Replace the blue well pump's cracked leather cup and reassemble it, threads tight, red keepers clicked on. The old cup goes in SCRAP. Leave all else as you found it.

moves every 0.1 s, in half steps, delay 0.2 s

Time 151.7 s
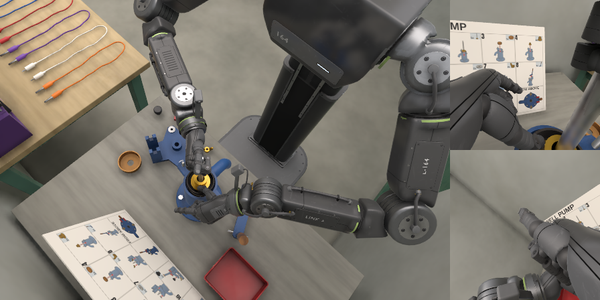C567 R513655303581498442442499419000t555580566i519539546m504537543r489536541l476532547e470656419 L497691299446567551569500573041t507491606i512411604m505464562r492467556l482467550e611656283

L531504565t511540487
L549504531t515545485
L548504484t518551484
L510498425t511513495
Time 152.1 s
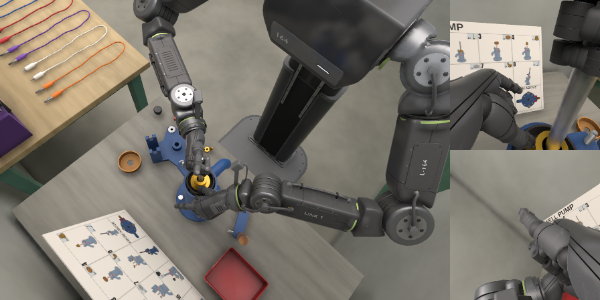C567 R513655303581498442442500419000t555580566i519539546m504537543r489536541l476532547e470656420 L499691303447568551569500572047t496497604i512411604m505464562r492467556l482467550e614657285

L465500402t500489507
L419500432t497486508e417474475
L400498478t497489505
L436494527
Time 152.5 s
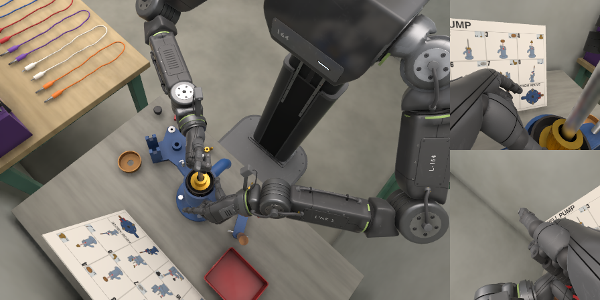C567 R513655304581497442442499419000t555580566i519539546m504537543r489536541l476532547e470657419 L499692294446567552569500572069t515520600i512411604m505464562r492467556l482467550e611651280

L487494550
L523496541
L533498520
L530498505
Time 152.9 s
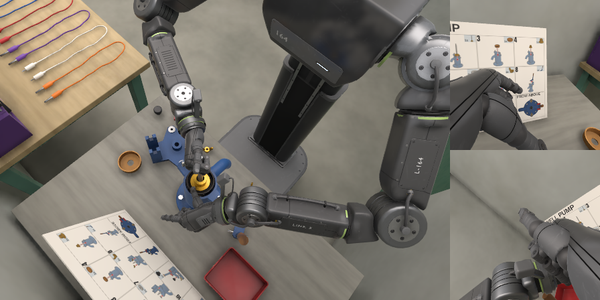C567 R512655304581497442442499419000t555580566i519539546m504537543r489536541l476532547e470656419 L490691296446567551569499572061t513511603i513411604m505464562r492467556l482467550e605654282

L528500505
L526498511t498509497
L525498517t497513496
L520498524t496517495
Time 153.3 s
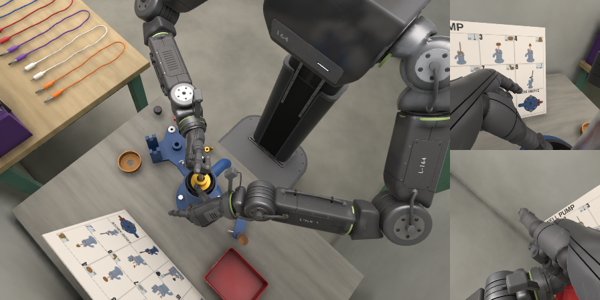C567 R513655303581497442442499419000t555580566i519539546m504537543r489536541l476532547e470656419 L494691297446567551568500573050t515501606i512411604m505464562r492467556l482467550e609654282

L515500529t497521494
L508502534t498526492
L501502537t499531491
Lt501535489
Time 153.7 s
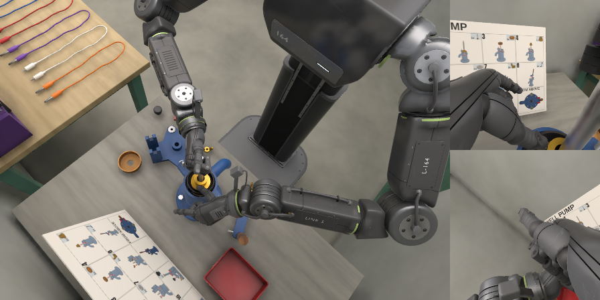C567 R513655303581497442442499419000t555580566i519539546m504537543r489536541l476532547e470656419 L497691298446567551568500573042t511493606i512411604m505464562r492467556l482467550e611655283

Lt505540487
Lt509543485
Lt515542484
Lt510516491
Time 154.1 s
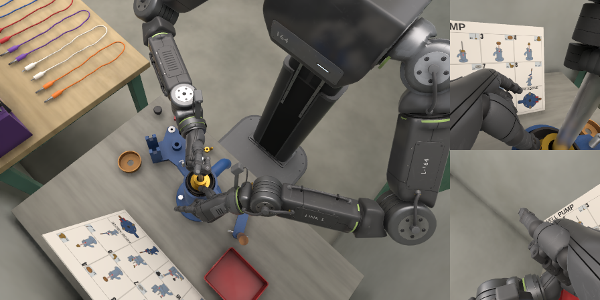C567 R513655303581498442442499419000t555580566i519539546m504537543r489536541l476532547e470656419 L497691300447567551569500572057t501507602i512411604m505464562r492467556l482467550e611656284

Lt501495503
Lt497487507
Lt496487506
L502498500t496488505
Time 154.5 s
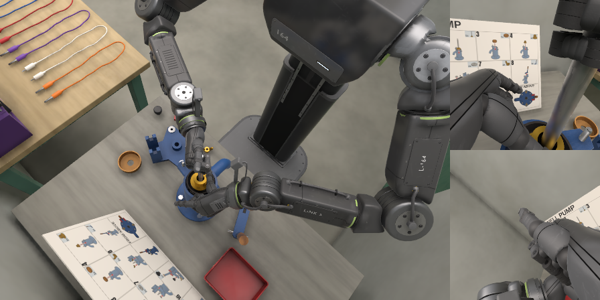C567 R513655304581497442442499419000t555580566i519539546m504537543r489536541l476532547e470656419 L497691302446567551569500573072t516523598i512411604m505464562r492467556l482467550e611656284

Lt496488504
Lt496487505
Lt498487504
Lt498486504
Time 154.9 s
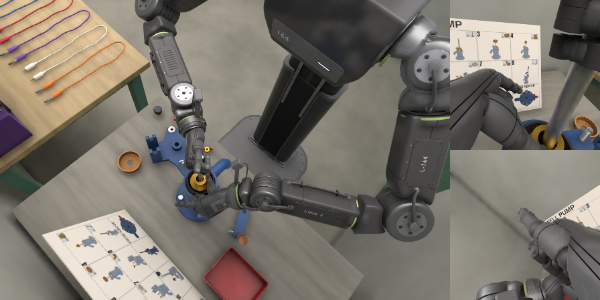C567 R513655304582498442442499418000t555580566i519539546m504537543r489536541l476532547e470657419 L497691302446567551569499573066t513516601i512411604m505464562r492467556l482467550e611656284

Lt499485505
Lt500485505
L493500505t501485505
L488500510t502485505
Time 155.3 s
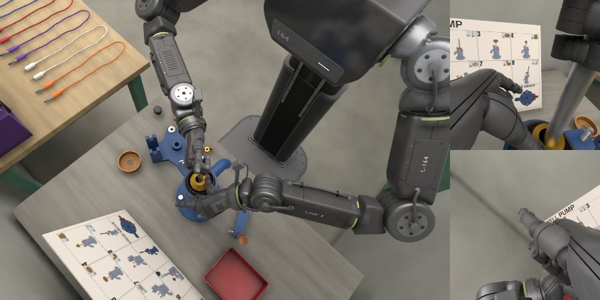C567 R513655303582498442442499418000t555580566i519539546m504537543r489536541l476532547e470657419 L497691302446567552569499572064t510514601i512411604m505464562r492467556l482467550e611656284

L496500522t502484505
L515500541t504483505
L534500527t505482505e531506508
L547500478t506485503e545478486
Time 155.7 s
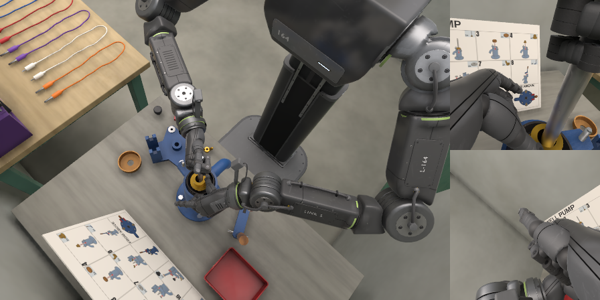C567 R513655303582498442442499418000t555580566i519539546m504537543r489536541l476532547e470657419 L497691303447567552569499572062t508513602i512411604m505464562r492467556l482467550e611657285

L531498429t504493501
L492498401t502499500
L444496417t501503500
L404496458t498511498
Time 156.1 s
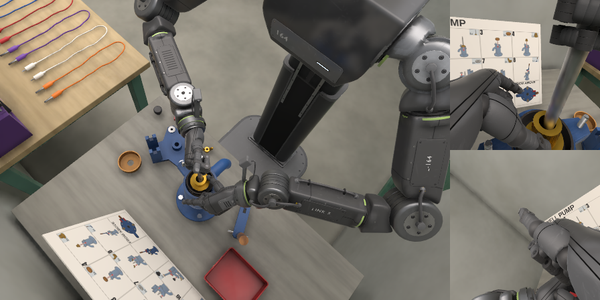C567 R513655304582497442442499418000t555580566i519539546m504537543r489536541l476532547e470657419 L502691300446567551569500572047t514498606i513411604m505464562r492467556l482467550e616653282

L413496506t498511498
L462496542t498509498
L510496547
L531496530e523508506
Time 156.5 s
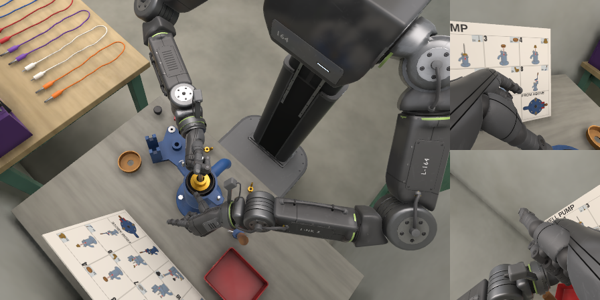C567 R512655303581498442442499419000t555580566i519539546m504537543r489536541l476532547e470656419 L489691292446567552569499572057t513507604i512411604m505464562r492467556l482467550e604653281

L532498512
L528500505
L525500507t499507498
L524498513t498510497
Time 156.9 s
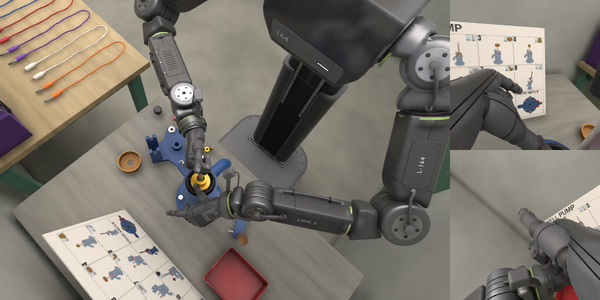C567 R513655303581497442442499419000t555580566i519539546m504537543r489536541l476532547e470656419 L493691296446567551568500573053t514504605i512411604m505464562r492467556l482467550e608654282

L523498520t498514496
L520498526t497518495
L513500529t497523493
L506500534t497528492
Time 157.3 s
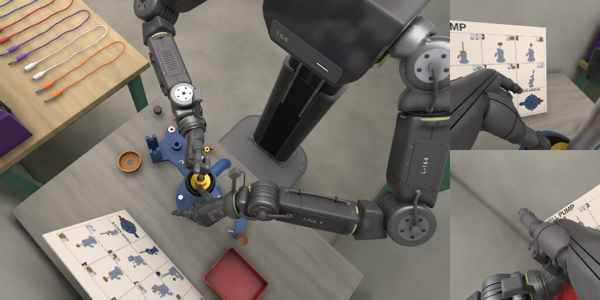C567 R513655303581497442442499419000t555580566i519539546m504537543r489536541l476532547e470656419 L496691297446567551568500573045t514495607i512411604m505464562r492467556l482467550e611654282

L499502536t498533490
L493502537t500538488
L500502547t504542486
L521502563t509545484
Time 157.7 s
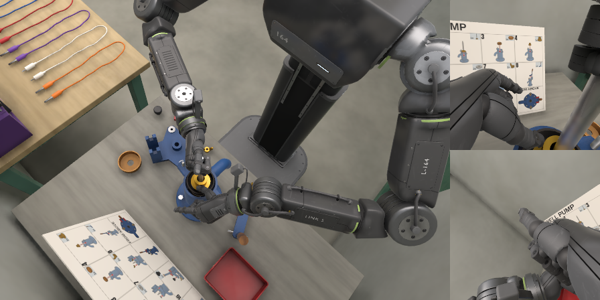C567 R513655303581498442442499419000t555580566i519539546m504537543r489536541l476532547e470656419 L496691299446567551568500573040t506490606i512411604m505464562r492467556l482467550e611655283

L542504550t513548481
L555506508t517552481
L537504464t521558481e529466477
L492496421t517527487
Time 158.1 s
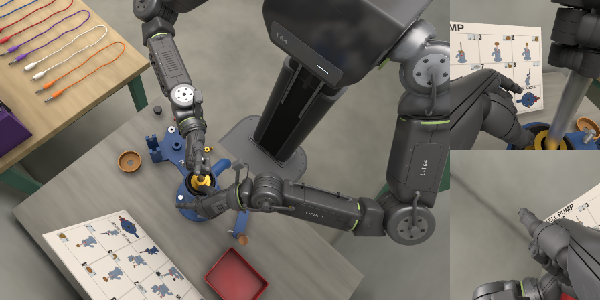C567 R513656303581498442442500419000t555580566i519539546m504537543r489536541l476532546e470656420 L499691301446568550569501572032t499483605i513411604m505464562r492467556l482467550e615656284

Rl500500498 L440498418t499492505
L401500451t493485508
L413498500t492485507
L462496540t496490504
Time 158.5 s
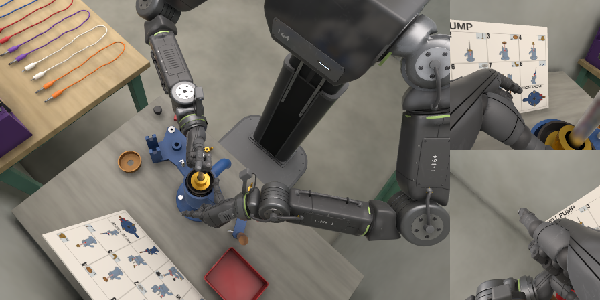C567 R513655304581497442442498419000t555580566i519539546m504537543r489536541l476532547e470657419 L497691293446567552569500572073t519524598i512411604m505464562r492467556l482467550e609651280

L509494548
L531496532
L531498510
L528500503
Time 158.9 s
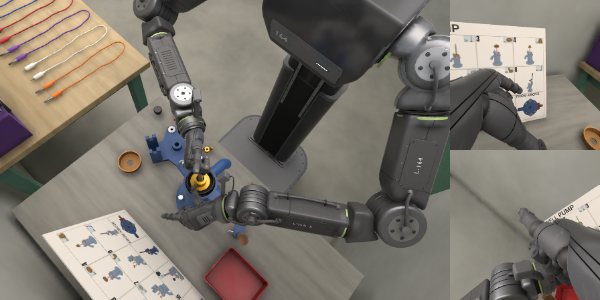C567 R512655304581497442442499419000t555580566i519539546m504537543r489536541l476532547e470656419 L491691296446567551569500573059t513509604i513411604m505464562r492467556l482467550e606654282

L525500507t499508498
L526498513t498510497
L523498520t498513496
L518498526t497517495
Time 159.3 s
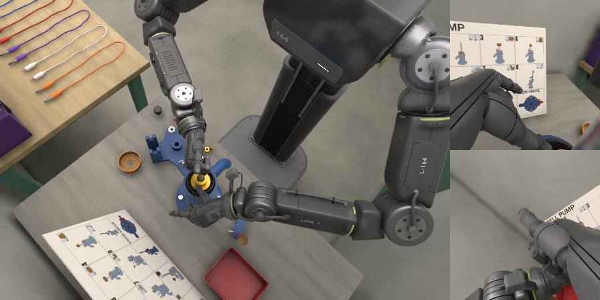C567 R513655303581497442442499419000t555580566i519539546m504537543r489536541l476532547e470656419 L495691296446567551568500573050t514501606i512411604m505464562r492467556l482467550e610654282

L513500529t497522493e504504503
L508500534t497528492e497506504
L499502536t498533490
L493502537t501538488
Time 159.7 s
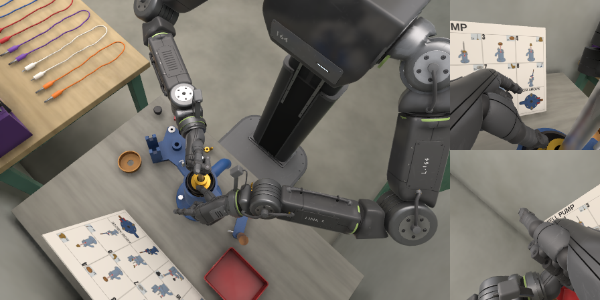C567 R513655303581497442442499419000t555580566i519539546m504537543r489536541l476532547e470656419 L497691298446567551568500573041t512491606i513411604m505464562r492467556l482467550e611654282

L503498547t505541486
L532494569t508544484
L546492580t513546483
L540494570t517554481
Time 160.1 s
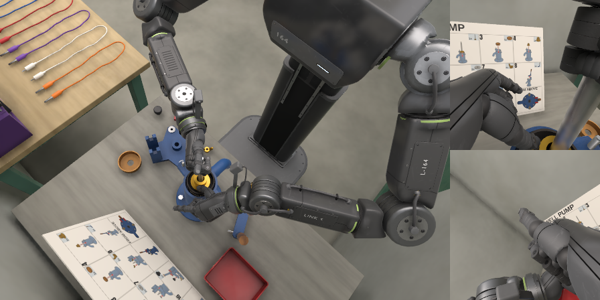C567 R513655303581498442442499419000t555580566i519539546m504537543r489536541l476532546e470656419 L496690300446567550569500573037t502487606i513411604m505464562r492467556l482467550e611655283

Lt523563481
Lt519527489
Lt500490506
Rl500500497 Lt493484509
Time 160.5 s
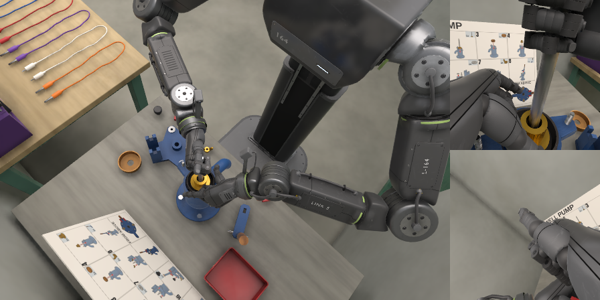C567 R513655304581498442442498419000t555580566i519538546m504537543r489536541l476532547e470657420 L502689310446567551569500572077t518528594i513411604m505464562r492467556l482467550e615658286

Lt493485507
hold
L505496507
hold
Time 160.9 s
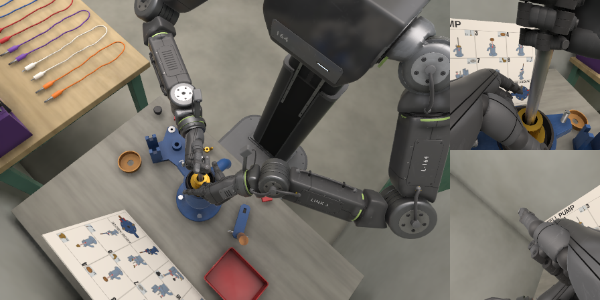C567 R512655303581497442442499419000t555580566i519539546m504537543r489536541l476532546e470656419 L502689309446567551569500573062t514513602i513411604m505464562r492467556l482467550e615658286

hold
hold
R501494504 L508496499
R501490504 L517490495
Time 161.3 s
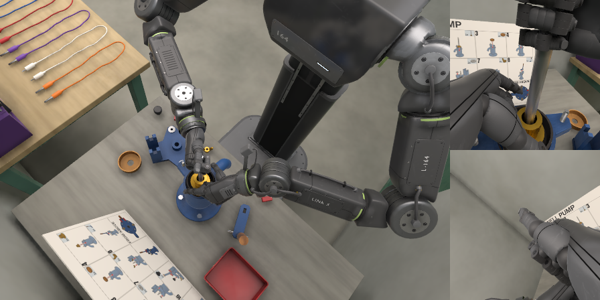C567 R513655303581497442442499419000t555580566i519539546m504537543r489536541l476532546e470656419 L502689310446567551569500573060t513511603i513411604m505464562r492467556l482467550e615658286

R501486504 L532480483
R503484505 L547470474
R503492505 L559464464
R503504507 L566460461e564436473
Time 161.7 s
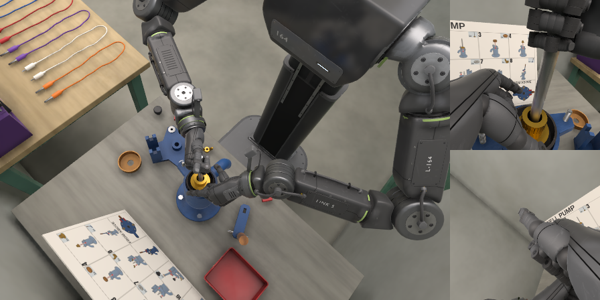C567 R512654303581497442442499419000t555580566i519539546m504537543r489536541l476532546e469656419 L506687307446567551569500573060t513511603i513411604m505464562r492467556l482467550e619655284

R503522507 L566460461e564432475
R501542506 L562462463e559434478
R501558504 L548470470e547448486
R501568504 L534478482e534462490
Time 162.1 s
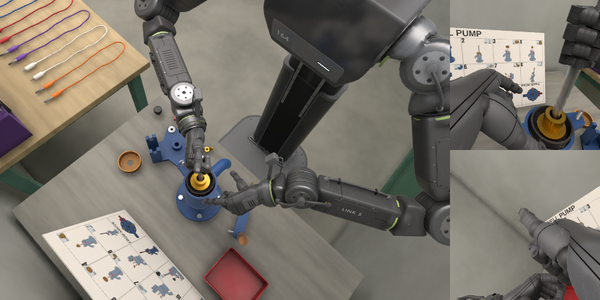C567 R513656303581497442442498419000t555580566i519539546m504537543r489536541l476532546e471658420 L516681300446567551569500573060t513511603i513411604m505464562r492467556l482467550e630645281

R497580504 L518488491
R497582504
R499572506
R501564508e544532506
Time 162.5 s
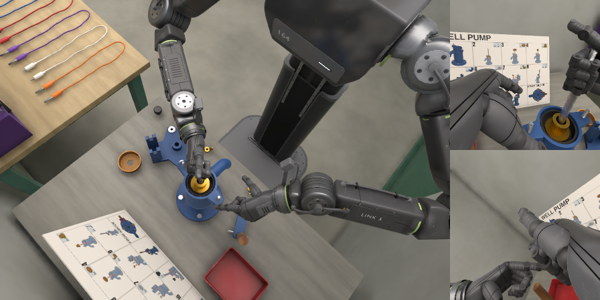C567 R513667303582498442442498418000t555580566i519539546m504537543r489536541l476532546e480666421 L521678298446567551569500573060t513511603i513411604m505464562r492467556l482467550e634640280

R502552509e528520501 L503498505
R501538506e513508498
Re498498498
hold
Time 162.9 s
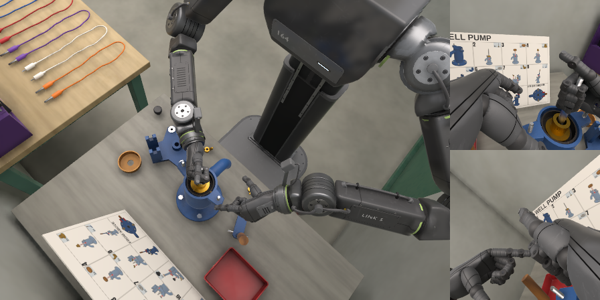C567 R513676303582498442442498418000t555580566i519539546m504537543r489536541l476532546e489672422 L521678298446567551569500573060t513511603i513411604m505464562r492467556l482467550e635640280

hold
R501502506
hold
hold
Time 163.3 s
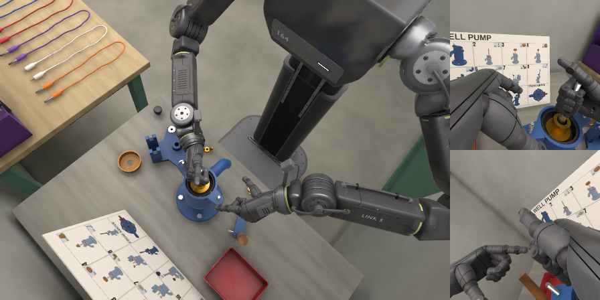C567 R513677303582498442442498418000t555580566i519539546m504537543r489536541l476532546e491673422 L521678298446567551569500573060t513511603i513411604m505464562r492467556l482467550e634640280

hold
hold
L499498504
L499498506
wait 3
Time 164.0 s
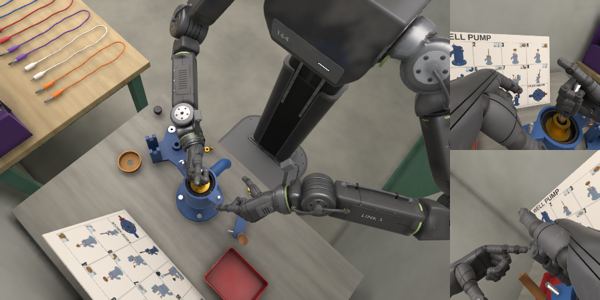C567 R513677303582498442442498418000t555580566i519539546m504537543r489536541l476532546e491673422 L521678298446567551569500573060t513511603i513411604m505464562r492467556l482467550e634640280

R501494504
R501484504
R501466504
R501450506
R501440506
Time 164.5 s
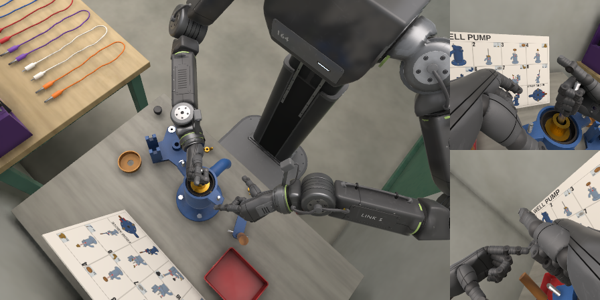C567 R513675303582498442442499419000t555580566i519539546m504537543r489536541l476532546e489672422 L521678298446567551569500573060t513511603i513411604m505464562r492467556l482467550e634640280

R501438506
R501444506
R501450506
R501460506
